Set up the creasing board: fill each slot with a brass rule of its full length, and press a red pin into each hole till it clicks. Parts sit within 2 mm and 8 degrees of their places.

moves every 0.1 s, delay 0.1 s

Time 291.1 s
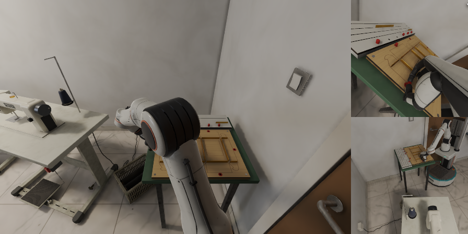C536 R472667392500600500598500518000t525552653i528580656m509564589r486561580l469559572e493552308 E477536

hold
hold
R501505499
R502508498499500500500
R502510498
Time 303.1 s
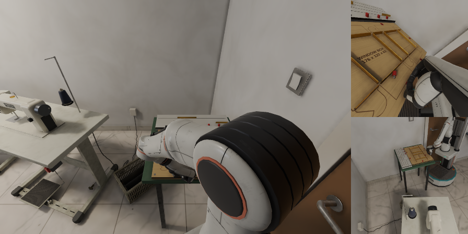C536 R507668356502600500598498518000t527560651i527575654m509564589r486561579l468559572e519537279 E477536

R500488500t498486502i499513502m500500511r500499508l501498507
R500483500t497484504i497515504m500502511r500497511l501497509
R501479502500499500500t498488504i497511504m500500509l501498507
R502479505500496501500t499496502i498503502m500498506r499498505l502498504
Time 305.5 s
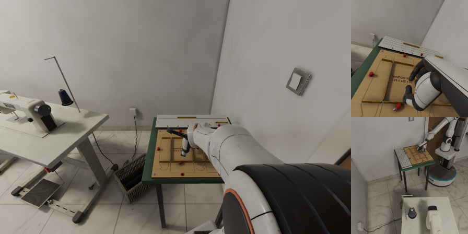C536 R510655387475597505529503596005t524548654i525588657m509561605r486557594l470555584e523538263 E477536

R500500499501492502500
R499499499501492501500
R499499499502492502500
R499500497502490502500
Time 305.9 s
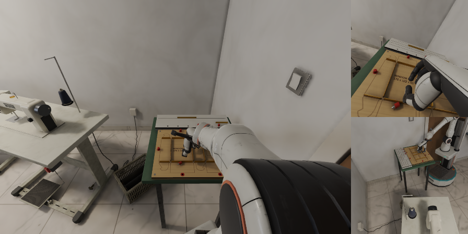C536 R509655386472596504516501599005t524548654i525588657m509561605r486557594l470555584e522538264 E477536

R499500496502488502500
R498499496502488503500
R497500494502486503500
R496500491503483503500
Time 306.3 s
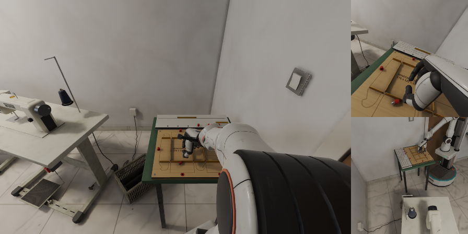C536 R508655385469595501500499600005t524548654i525588657m509561605r486557594l470555584e522538266 E477536

R496500489503482504500
R496500487503482504500
R496502486503482504500
R495504485502482504500
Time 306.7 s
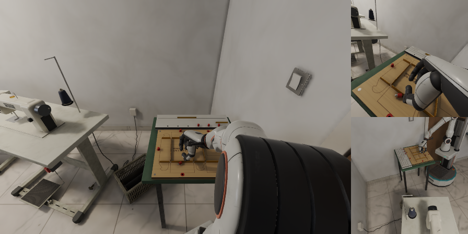C536 R506655379464593497470492595005t524548654i525588657m509561605r486557594l470555584e522537271 E477536

R495507485502483503500
R496508486502484503500
R497510489501488503500
R498510494500493502500
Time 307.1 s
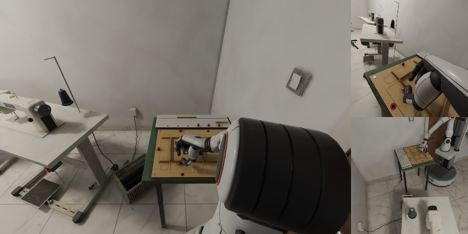C536 R504658373461592492452487587005t524548654i525588657m509561605r486557594l470555584e524537277 E477536

R499508496
R500504498499499500500
R500502499
hold
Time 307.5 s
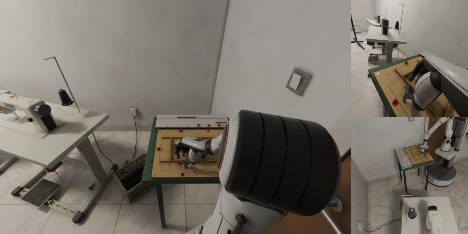C536 R503661372461591490448487584005t524548654i525588657m509561605r486557594l470555584e526538281 E477536

hold
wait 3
R501501498500501500500
R503503497
R504503497500502500500
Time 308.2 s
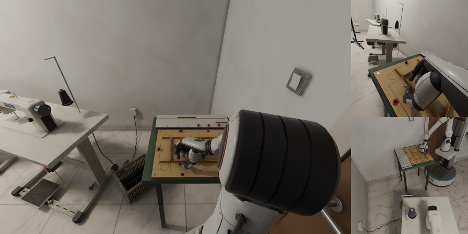C536 R504661371461591490449487585005t524548654i525588657m509561605r486557594l470555584e526538281 E477536

R504503497500503500500
R502504497
R501505498
R500504499
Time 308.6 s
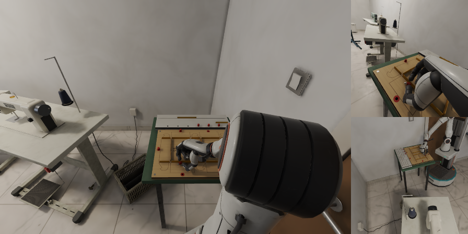C536 R505663370460591491451487586005t524548654i525588657m509561605r486557594l470555584e526538281 E477536

R500503499
R500502499
R500502500
R500503500i500499500
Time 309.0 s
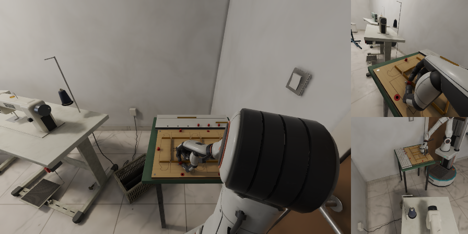C536 R505664370460591491451487586005t524548654i525588657m509561605r486557594l470555584e526538282 E477536

R500499500i500498500
Ri500498501
Ri500497500
Ri500499500
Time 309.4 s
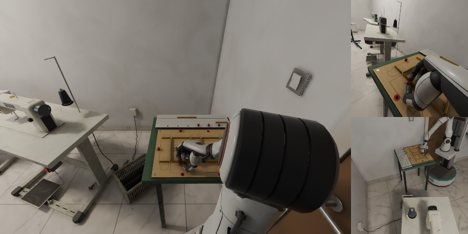C536 R505664370460591491451487586004t524549654i525587657m509561605r486557594l470555584e526538282 E477536

hold
hold
hold
Ri499499500
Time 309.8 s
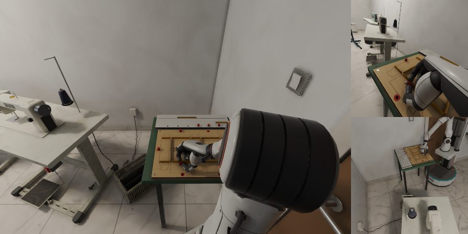C536 R505664370460591491451487586003t524549654i526586657m509561605r486557594l470555584e526538282 E477536

R499499500501500500500
R498499500
R498500501i500501500
R498500502
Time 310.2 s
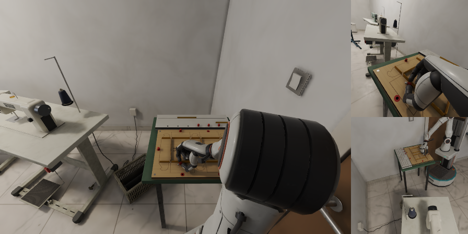C536 R505664371460591492451486586003t524549654i525586657m509561605r486557594l470555584e526538282 E477536

R499501502i500502500
hold
R500500500i500501500
hold
Ri500500501
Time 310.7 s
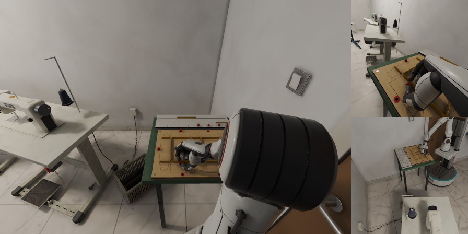C536 R504664371460591492451486586004t524549654i526586656m509561605r486557594l470555584e526538282 E477536

hold
Ri500499501
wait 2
Ri499499500
hold
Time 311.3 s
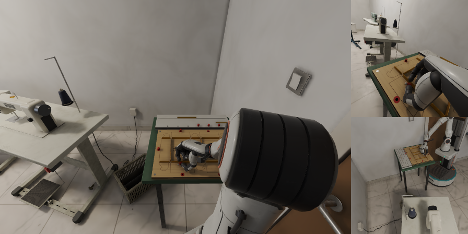C536 R504664371460591492451486586003t524549654i526585657m509561605r486557594l470555584e526538282 E477536

hold
R501500499
R501500498
R501500498
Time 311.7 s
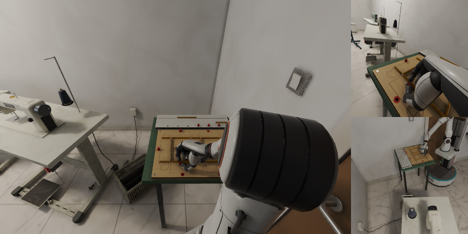C536 R504664371460591492451486586003t524549654i525585657m509561605r486557594l470555584e526538282 E477536

R501500498
R502500497i500499500
R502500497
R501500497
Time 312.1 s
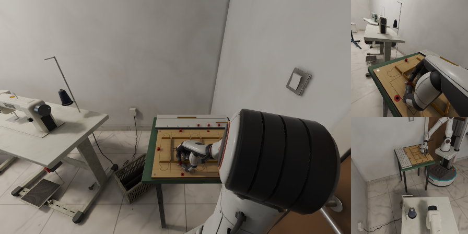C536 R505664370460591492451486586003t524549654i525585657m509561605r486557594l470555584e526538281 E477536

R501500497i500502500
R502500497
R502500497i500502500
R501501497
